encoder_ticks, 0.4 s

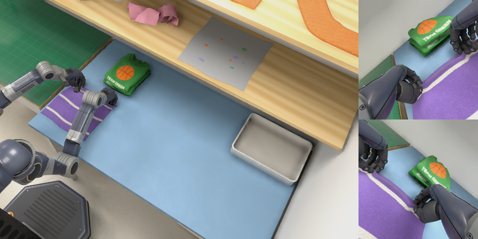R joints -8 30 -6 74 4 -66 7, 600 -73 816, 0 9 -100, 99 15 1, 0, tips 18 45 121, 24 60 125, 5 58 124, -12 55 122, -27 56 109. L joints 16 33 -38 75 15 -64 16, 602 102 816, 0 -9 -100, -99 14 -1, 0, tips 17 -45 120, 21 -61 125, 4 -58 124, -13 -55 121, -28 -56 109. Torso joints 579. Base. Camera -28 -826 2224, 46 24 -86, 54 -84 6
1954,2387,1982,2891,2089,1302,2131,0,18,45,121,24,60,125,5,58,124,-12,55,122,-27,56,109,2226,2428,1618,2901,2220,1320,2229,0,17,-45,120,21,-61,125,4,-58,124,-13,-55,121,-28,-56,109,579,0,0,2048

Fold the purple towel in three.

1954,2384,1982,2891,2089,1300,2131,0,20,71,107,20,40,117,5,48,120,-12,53,122,-27,56,109,2228,2423,1617,2899,2219,1321,2228,0,19,-69,107,20,-40,117,5,-49,121,-12,-54,121,-28,-55,109,579,0,0,2048
